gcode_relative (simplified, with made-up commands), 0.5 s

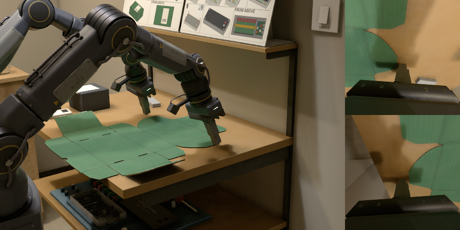R 666 -182 806, 31 -14 -94, 4 99 -14, 0. L 666 189 805, 30 15 -94, -4 99 14, 0. Base. Camera -160 -1176 1287, 54 79 -30, 82 -57 -3

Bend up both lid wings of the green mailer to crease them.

T1 G91 G1 X-0.2 Y8.0 Z-8.9 A0.0 B0.0 C0.0 S0.1
T2 G91 G1 X0.2 Y-7.5 Z-9.0 A-0.3 B-0.2 C0.0 S0.4
